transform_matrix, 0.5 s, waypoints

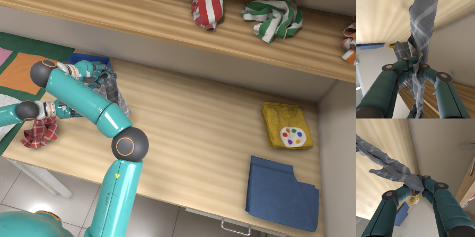R 631 -55 1174, 69 -34 -64, 62 -17 77, 0, tips 0 -1 144, 12 4 148, -12 3 147. L 610 31 989, 57 -77 -30, 82 53 21, 0, tips 0 5 145, 12 -3 146, -12 -2 147. Base. Camera 111 -402 1842, 53 9 -84, 25 -97 6
right matrix: 0.369 0.619 0.693 0.631 0.925 -0.174 -0.338 -0.055 -0.089 0.766 -0.637 1.174; gripper: 0.000; thumb: 0.000 -0.001 0.144; index: 0.012 0.004 0.148; middle: -0.012 0.003 0.147
left matrix: 0.005 0.823 0.568 0.610 0.362 0.528 -0.768 0.031 -0.932 0.209 -0.295 0.989; gripper: 0.000; thumb: 0.000 0.005 0.145; index: 0.012 -0.003 0.146; middle: -0.012 -0.002 0.147
base: 0.000 0.000 0.000

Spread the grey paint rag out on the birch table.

right matrix: 0.227 0.645 0.730 0.642 0.973 -0.117 -0.200 -0.078 -0.044 0.755 -0.654 1.169; thumb: 0.000 0.026 0.125; index: 0.012 -0.021 0.132; middle: -0.012 -0.021 0.133
left matrix: 0.042 0.791 0.610 0.623 0.612 0.463 -0.642 0.060 -0.790 0.400 -0.464 1.019; thumb: 0.000 -0.024 0.126; index: 0.012 0.020 0.133; middle: -0.012 0.022 0.132
base: 0.001 0.000 0.000
